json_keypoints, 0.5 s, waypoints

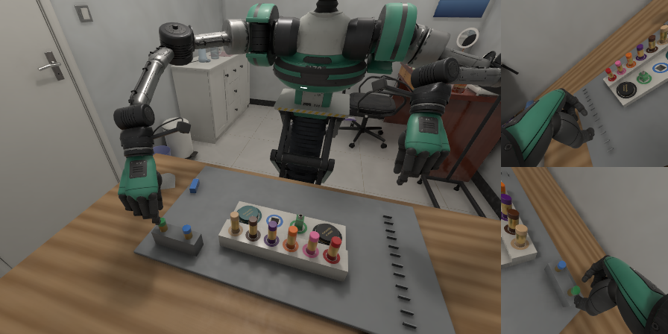R 648 -274 895, -1 0 -100, 86 50 -1, 18, tips 15 24 125, 15 70 125, 6 44 74, -10 40 66, -21 39 60. L 427 243 971, -1 -1 -100, -100 -1 1, 15, tips 15 -26 125, 16 -68 126, 6 -43 74, -10 -40 66, -21 -39 60. Base. Camera 928 51 1292, -77 -26 -59, -32 95 0
{"right": {"points": [648.6, -274.1, 1015.1, 631.5, -283.6, 895.2, 664.2, -264.6, 895.0], "thumb": [14.9, 24.1, 124.7], "index": [15.3, 70.0, 125.4], "middle": [6.2, 43.5, 73.8], "ring": [-9.9, 40.0, 66.1], "little": [-21.5, 39.5, 59.5]}, "left": {"points": [427.7, 244.0, 1090.9, 409.1, 242.9, 971.1, 443.9, 243.2, 970.8], "thumb": [14.9, -26.0, 124.5], "index": [15.6, -68.3, 125.6], "middle": [6.1, -43.4, 74.0], "ring": [-9.8, -40.0, 66.2], "little": [-20.9, -39.1, 59.5]}, "base": [0.0, 0.0, 0.000]}

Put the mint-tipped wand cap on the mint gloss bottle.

{"right": {"points": [648.1, -272.8, 993.4, 635.3, -279.9, 873.5, 659.6, -265.8, 873.3], "thumb": [14.9, 33.1, 124.7], "index": [15.3, 62.0, 125.4], "middle": [6.1, 43.7, 74.1], "little": [-21.3, 39.5, 59.7]}, "left": {"points": [427.6, 243.9, 1091.1, 409.0, 242.8, 971.3, 443.8, 243.1, 971.0], "thumb": [15.1, -25.9, 124.5], "index": [15.5, -68.0, 125.5], "middle": [6.0, -43.3, 74.0], "ring": [-9.9, -40.1, 65.5], "little": [-20.7, -39.1, 59.7]}, "base": [-0.1, 0.0, 0.000]}
